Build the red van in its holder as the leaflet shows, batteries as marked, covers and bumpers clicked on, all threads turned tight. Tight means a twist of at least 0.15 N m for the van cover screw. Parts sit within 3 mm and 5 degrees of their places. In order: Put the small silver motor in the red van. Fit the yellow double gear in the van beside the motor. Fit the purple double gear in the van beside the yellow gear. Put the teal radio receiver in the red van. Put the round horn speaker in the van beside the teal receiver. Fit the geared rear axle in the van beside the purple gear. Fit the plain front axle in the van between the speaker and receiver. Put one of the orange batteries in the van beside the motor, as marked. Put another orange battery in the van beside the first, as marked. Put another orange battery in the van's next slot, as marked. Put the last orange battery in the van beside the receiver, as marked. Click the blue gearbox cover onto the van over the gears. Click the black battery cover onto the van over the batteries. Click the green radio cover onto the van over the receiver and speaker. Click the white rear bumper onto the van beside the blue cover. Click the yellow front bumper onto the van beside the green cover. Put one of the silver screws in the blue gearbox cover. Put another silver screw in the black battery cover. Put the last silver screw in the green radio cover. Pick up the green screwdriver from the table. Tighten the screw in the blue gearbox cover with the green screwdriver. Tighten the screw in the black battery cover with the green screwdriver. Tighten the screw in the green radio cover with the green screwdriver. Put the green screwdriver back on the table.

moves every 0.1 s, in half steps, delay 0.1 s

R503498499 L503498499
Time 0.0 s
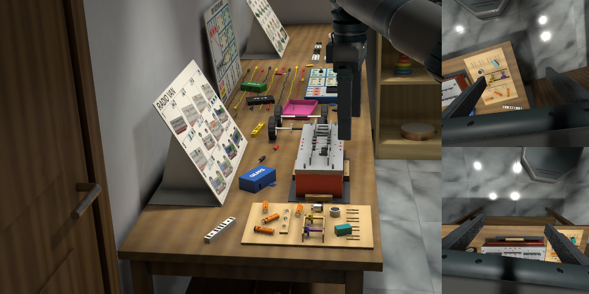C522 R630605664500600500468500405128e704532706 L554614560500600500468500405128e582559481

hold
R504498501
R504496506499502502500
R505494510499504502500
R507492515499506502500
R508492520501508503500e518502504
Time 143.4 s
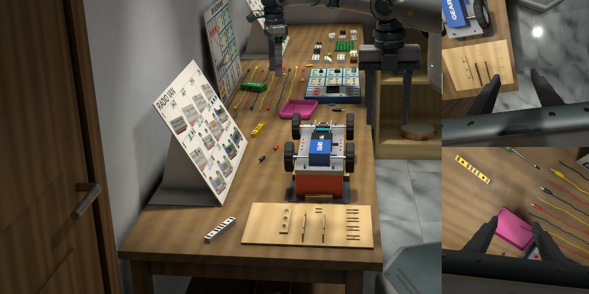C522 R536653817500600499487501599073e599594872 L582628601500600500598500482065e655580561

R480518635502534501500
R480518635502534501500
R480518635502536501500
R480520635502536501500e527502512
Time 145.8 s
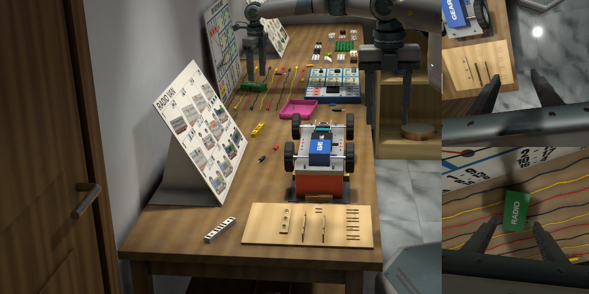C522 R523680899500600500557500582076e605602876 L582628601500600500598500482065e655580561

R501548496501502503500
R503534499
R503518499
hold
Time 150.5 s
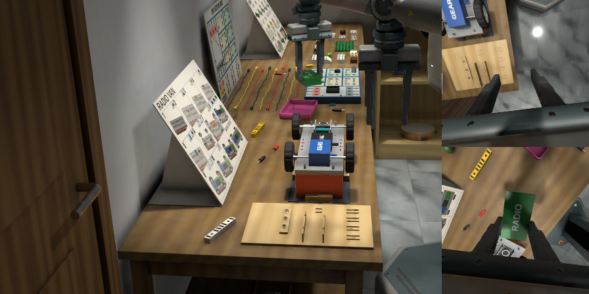C522 R558641750500600501598500521053e566579834 L582628601500600500598500482065e655580561

R535488366497520501500
R535492366497520501500
R535494370497518501500
R531500388498516499500
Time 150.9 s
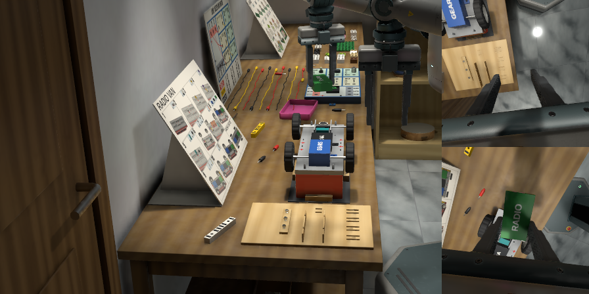C522 R565640724500600501600500508053e557574811 L582628601500600500598500482065e655580561

R526504414498512499500
R515504448498508499500
hold
hold
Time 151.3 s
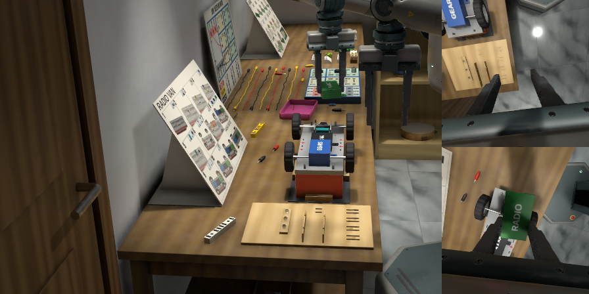C522 R568640709501600501600499501053e554572793 L582628601500600500598500482065e655580561

hold
hold
hold
hold
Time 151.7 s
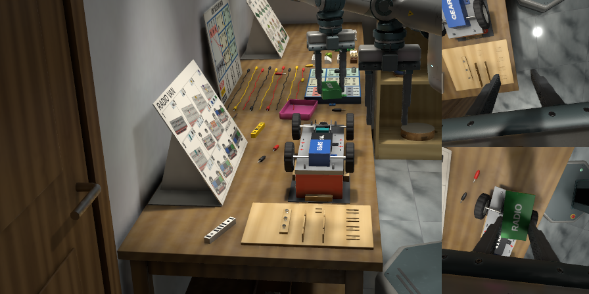C522 R568640709501600500600499500053e554572793 L582628601500600500598500482065e655580561

hold
R502498505
hold
hold
hold
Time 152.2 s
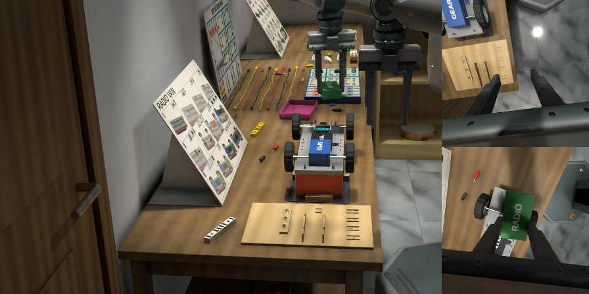C522 R568640709501600500600499500053e554572793 L582628601500600500598500482065e655580561

B500501499
B503509492
B507523479
B512538466
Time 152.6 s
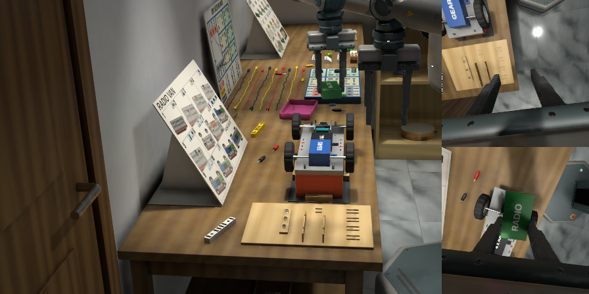C522 R568640709500600500600500500053e555572793 L581628601500600500598500481065e653580560

R498502493502500501500 B515547457
R500500494 B516550455
B514545459
B511534469
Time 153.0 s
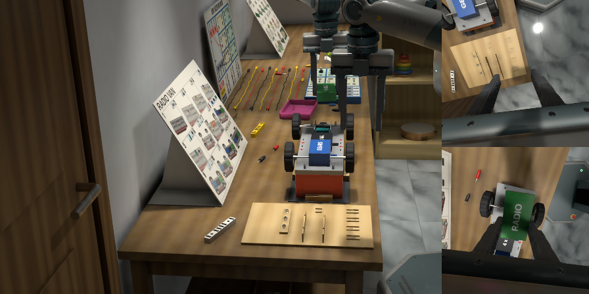C522 R563641703500600500599500488053e560572788 L564628594500600500595500470065e631580546

B506518482
hold
hold
hold
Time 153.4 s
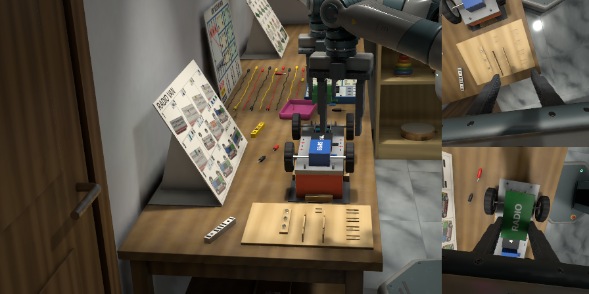C522 R561640701500600500598500482053e563572787 L555628592500600500593500464065e619580540

hold
hold
hold
hold
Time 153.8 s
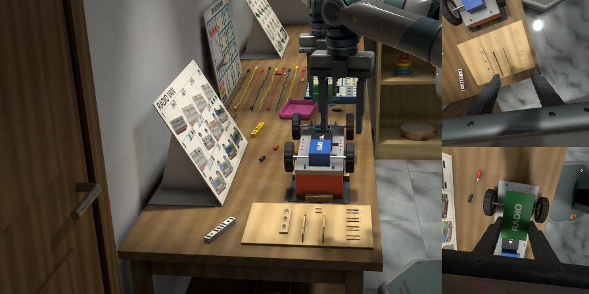C522 R561640701500600500598500482053e563572786 L555628592500600500593500464065e619580540

hold
hold
hold
R502502501
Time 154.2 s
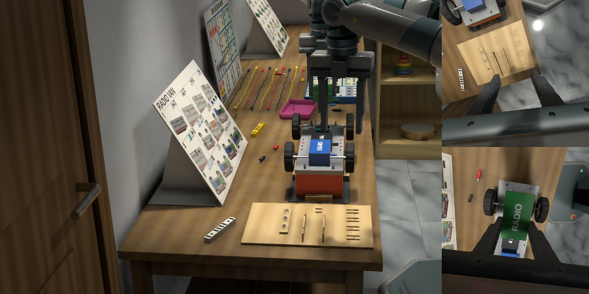C522 R561640701500600500598500482053e563572786 L555628593500600500593500464065e619580540

R502522501
R504546501
R504574501
R502590501
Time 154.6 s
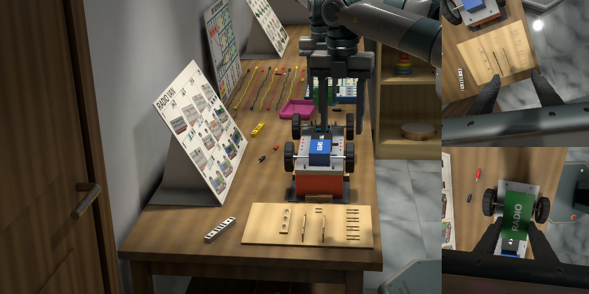C522 R561644701500600500598500482053e562574786 L555628592500600500593500464065e619580540

R502584501
R502566501
R501536503
R503516503
